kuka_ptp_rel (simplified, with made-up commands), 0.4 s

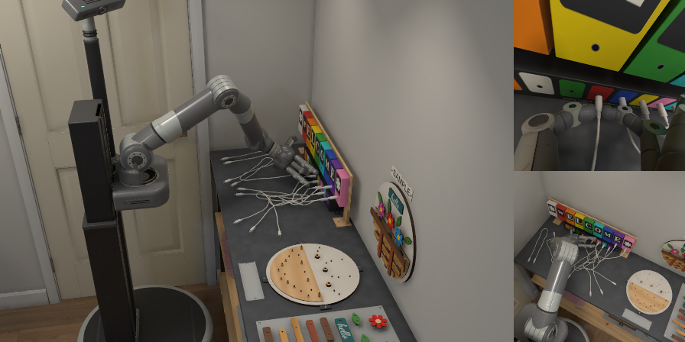R joints -4 54 29 102 73 -60 42, 766 190 885, 79 -19 -58, -3 -96 27, 5, tips 0 -16 157, 30 126 155, 0 12 159, -30 126 156. Torso joints 764. Base. Camera 215 -1890 2144, 13 85 -50, 99 -16 -1

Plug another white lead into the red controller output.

PTP_REL {A1 0.12, A2 0.53, A3 -0.21, A4 -1.54, A5 0.03, A6 0.96, A7 -1.39}
GRIP(0.0)
SET_base({forward -0.3, left 0.0, turn_left 0.03})
